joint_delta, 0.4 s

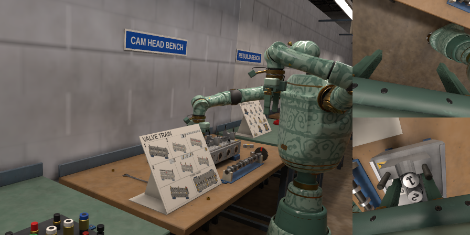R joints 86 3 -87 44 -131 103 -36, 598 -65 139, 0 0 -100, 71 -70 0, 42. L joints 131 65 -104 102 -120 132 -51, 425 364 388, 0 0 -100, -64 -77 0, 110. Torso joints 368. Base. Camera 980 1487 534, -17 -97 -16, -99 16 6

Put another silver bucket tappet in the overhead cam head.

R550575495610513553508500 L500499501501500500502500 B500500500
